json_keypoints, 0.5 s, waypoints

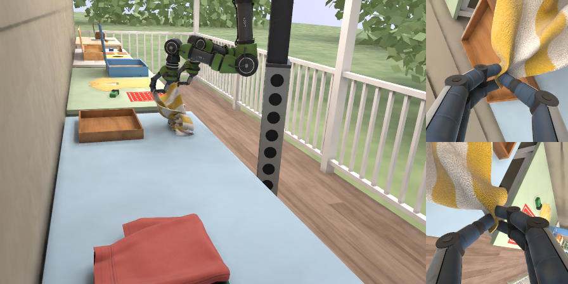R 405 -39 218, 67 -23 -71, 67 -22 70, 0, tips 0 -11 144, 12 3 146, -12 3 146. L 468 194 218, 68 -19 -71, -69 19 -70, 0, tips 0 10 144, 12 -3 146, -12 -1 145. Base. Camera -71 1922 598, 13 -93 -34, -99 -15 4
{"right": {"points": [324.7, -11.5, 303.2, 398.1, -36.5, 211.0, 411.6, -40.9, 225.1], "thumb": [0.0, -10.7, 144.3], "index": [11.5, 3.3, 146.0], "middle": [-11.5, 3.4, 146.0]}, "left": {"points": [386.7, 216.6, 302.8, 461.2, 196.1, 210.5, 474.9, 192.3, 224.5], "thumb": [0.0, 10.4, 143.6], "index": [11.5, -2.8, 145.7], "middle": [-11.5, -0.9, 144.9]}, "base": [0.0, 0.0, 0.000]}

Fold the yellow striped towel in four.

{"right": {"points": [321.3, -9.7, 304.2, 395.0, -34.8, 212.3, 408.5, -39.2, 226.4], "thumb": [0.0, 21.5, 123.2], "index": [11.5, -21.6, 130.5], "middle": [-11.5, -22.4, 130.1]}, "left": {"points": [382.9, 218.7, 303.9, 457.8, 197.9, 211.8, 471.4, 194.2, 226.0], "thumb": [0.0, -19.8, 124.1], "index": [11.5, 21.7, 130.6], "middle": [-11.5, 23.0, 129.9]}, "base": [-71.0, 46.6, 0.078]}
